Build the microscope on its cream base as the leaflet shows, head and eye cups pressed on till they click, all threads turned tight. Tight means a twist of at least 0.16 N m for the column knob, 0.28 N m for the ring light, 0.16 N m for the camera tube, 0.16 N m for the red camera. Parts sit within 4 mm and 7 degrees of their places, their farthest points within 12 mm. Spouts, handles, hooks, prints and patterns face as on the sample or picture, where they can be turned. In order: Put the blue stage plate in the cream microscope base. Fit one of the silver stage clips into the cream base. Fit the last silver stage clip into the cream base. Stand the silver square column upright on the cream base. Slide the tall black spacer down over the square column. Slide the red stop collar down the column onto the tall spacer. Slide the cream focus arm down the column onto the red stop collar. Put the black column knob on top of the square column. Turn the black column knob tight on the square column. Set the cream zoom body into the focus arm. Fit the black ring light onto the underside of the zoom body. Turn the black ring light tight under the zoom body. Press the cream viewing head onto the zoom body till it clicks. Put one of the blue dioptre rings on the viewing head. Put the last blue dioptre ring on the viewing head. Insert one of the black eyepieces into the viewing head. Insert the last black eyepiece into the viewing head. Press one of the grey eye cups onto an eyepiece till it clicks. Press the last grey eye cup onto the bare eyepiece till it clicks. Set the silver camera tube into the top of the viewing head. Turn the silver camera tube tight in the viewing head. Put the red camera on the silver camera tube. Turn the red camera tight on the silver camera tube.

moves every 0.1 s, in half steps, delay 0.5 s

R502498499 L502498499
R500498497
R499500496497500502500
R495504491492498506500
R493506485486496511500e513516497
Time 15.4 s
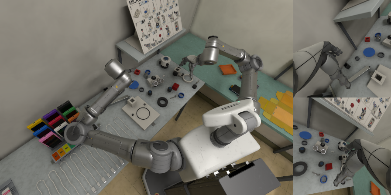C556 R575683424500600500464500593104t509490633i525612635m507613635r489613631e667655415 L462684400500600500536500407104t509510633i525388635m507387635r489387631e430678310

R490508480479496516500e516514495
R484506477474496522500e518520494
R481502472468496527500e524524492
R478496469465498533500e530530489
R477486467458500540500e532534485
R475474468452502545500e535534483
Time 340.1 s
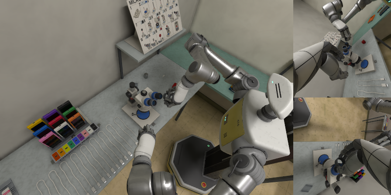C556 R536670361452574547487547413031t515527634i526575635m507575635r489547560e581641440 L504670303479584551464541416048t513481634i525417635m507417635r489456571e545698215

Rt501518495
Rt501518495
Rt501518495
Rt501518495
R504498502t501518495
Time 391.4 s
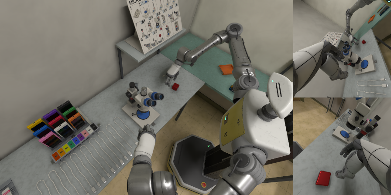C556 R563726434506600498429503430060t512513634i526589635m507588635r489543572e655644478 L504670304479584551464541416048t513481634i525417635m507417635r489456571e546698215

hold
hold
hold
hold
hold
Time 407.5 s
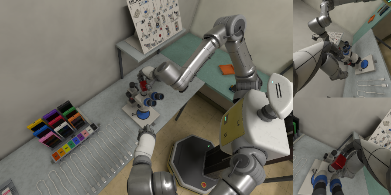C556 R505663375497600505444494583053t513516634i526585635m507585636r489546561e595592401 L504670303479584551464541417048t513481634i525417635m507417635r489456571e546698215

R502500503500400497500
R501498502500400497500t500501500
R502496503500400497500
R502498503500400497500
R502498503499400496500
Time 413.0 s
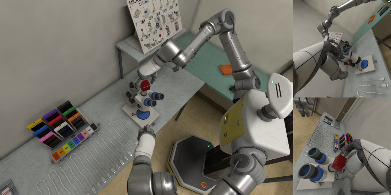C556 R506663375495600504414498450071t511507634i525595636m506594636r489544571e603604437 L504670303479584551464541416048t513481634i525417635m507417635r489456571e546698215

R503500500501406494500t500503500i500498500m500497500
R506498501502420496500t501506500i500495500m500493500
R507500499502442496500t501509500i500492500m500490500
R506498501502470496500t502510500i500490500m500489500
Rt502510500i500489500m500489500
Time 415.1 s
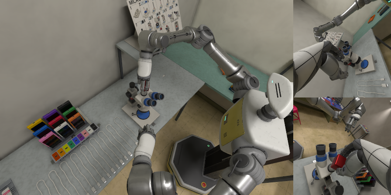C556 R506663375497600502478502402041t514521634i526577636m507578636r489545565e584627437 L504670303479584551464541417048t513481634i525417635m507417635r489456571e546698215

R504500499498600504500t502523495r500501499
R504500499498602504500t502523495e499438407
R503500498499604506500t502523495
R503498498499606506500t502523495e475464383
R502498499500604503500t502523495
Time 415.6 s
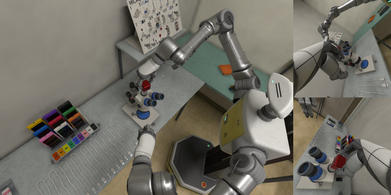C556 R506663375496600502409497459041t514521634i526577636m507578636r489546561e602605438 L504670303479584551464541417048t513481634i525417635m507417635r489456571e546698215

R502498499500604503500t502521496i499490498m499489497e457494376
R503500498500594503500t501509499i499496499m500495499
R503500498501580502500t500501500i500501500m501500500
R504498499501550502500t500499500m500501500
R504498499501520502500i500501500
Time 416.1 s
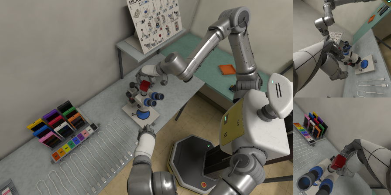C556 R506663376496600503410495543041t514521634i526577636m507578636r489547560e603590414 L504670303479584551464541416048t513481634i525417635m507417635r489456571e546698215

R504498499502496499500t500499500m499500500
R506498501502482499500t500498500i500502500m500501500e503498508
R504500502502464499500t499495500i500506500m500505500r500499502
R503500500502446499500t499493500i500511500m500509499r500498505
R504498502500426497500t499491499i500511499m500510499r500499506e526494576
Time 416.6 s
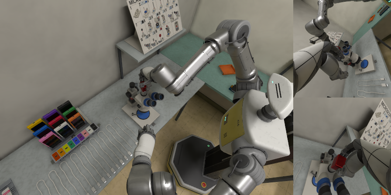C556 R505663375497600505465494593044t513519634i526579636m507581636r489547560e594591391 L504670303479584551464541416048t513481634i525417635m507417635r489456571e545698215

R505498504500410497500t499492499i500509499m500509499r500499506
R505498504500402497500t499495500m500505500r500499505
R504498502500400497500i500502500r500498505e522530610
R504500502500400497500
R504498502500400497500
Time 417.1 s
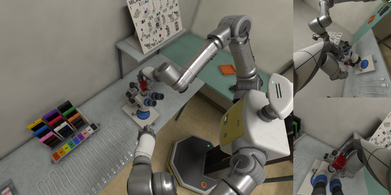C556 R505663375497600506437493577058t513514634i526588636m507588636r489545563e597589397 L504670303479584551464541417048t513481634i525417635m507417635r489456571e545698215

R504498502499402498500
R502498503499404498500
R501498504499402496500
R502498503501402494500e443594534
R501498502499400496500
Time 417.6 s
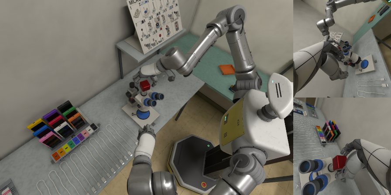C556 R506664375496600505400496507071t511507634i526594635m507594635r489543571e604594424 L504670303479584551464541417048t513481634i525417635m507417635r489456571e546698215

R503496500499398496500
R504498502501398494500e415570452
R506500501501398494500i500499500
R504498499502408496500t501503500i500495500m500496500
R504500499502422496500t501507500i500492500m500493500e436524408
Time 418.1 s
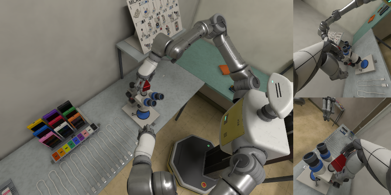C556 R506664376496600503441500420071t511507634i526594635m507594635r489543571e598614441 L504670303479584551464541416048t513481634i525417635m507417635r489456571e546698215

R506500501502448496500t502509500i500490500m500490500
R506498501500476497500t502511500i500489500m500489500
Rt502510500i500489500m500489500
Rt502510500i500489500m500489500
Rt501505500i500501500m500500499
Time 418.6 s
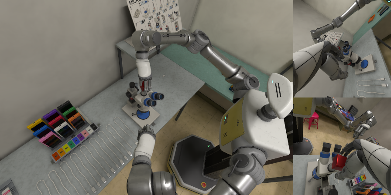C556 R505663376497600501525502403067t512509634i526591635m507592635r489543571e578631430 L504670303479584551464541416048t513481634i525417635m507417635r489456571e546698215

Rt500506498i499498499m500497498r500500499
R504500502t501515497i499494498m500493497r500500497
Rt501520496i499489498m500489497
R506498501500506500500t501519496r500500497
R506498501500532500500t501520495i499488498m499488497r500500497
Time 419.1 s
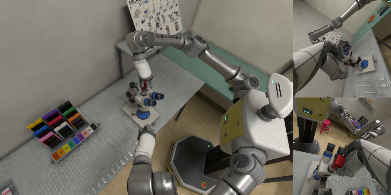C556 R506663375498600500541501409042t514520634i526578636m507579636r489543571e573632422 L504670303479584551464541416048t513481634i525417635m507417635r489456571e546698215

R504498502500560503500t501521495i499489498r500500497
R505498504498582504500t501521495r500501497e556474575
R505498504496596505500t501521495r500501497
R504498502496604505500t501521495m500489497r500501497e578444558
R504498499496604505500t501521495r500501497
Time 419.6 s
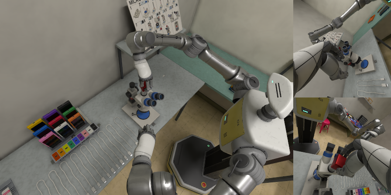C556 R506664375498600501537501407041t514522634i526578635m507579635r489543568e573632422 L504670303479584551464541417048t513481634i525417635m507417635r489456571e546698215

R504498499496602505500t501521495e569414504
R504498499496600505500t501521495r500501498
R504498499496598505500t501521495r500502499e549402446
R504498499496598505500t501521495
R504498499498600504500t501521495
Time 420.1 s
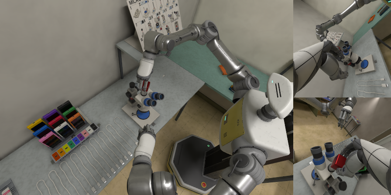C556 R506664375497600502456501410041t514521634i526578635m507579635r489544563e590623440 L504670303479584551464541416048t513481634i525417635m507417635r489456571e546698215

R504498499499602506500t501521495
R503498498499604506500t501521495e485452387
R502498499500606503500t501521495
R502498499500604503500t501521495e464482373
R502498499501602504500t501517497i499492499m499491498
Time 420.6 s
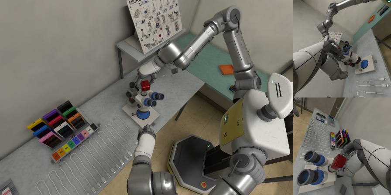C556 R506664375496600502402497481041t514521634i526578635m507579635r489547560e605598432 L504670303479584551464541416048t513481634i525417635m507417635r489456571e546698215

R504498499500592503500t500507499i500497499m500497499
R504498499501576502500t500499500i500501500m501500500
R503498500501546502500m500501500
R503496500t500499500i500501500e486510473
R504496499502492499500i500501500m500501500e498502494
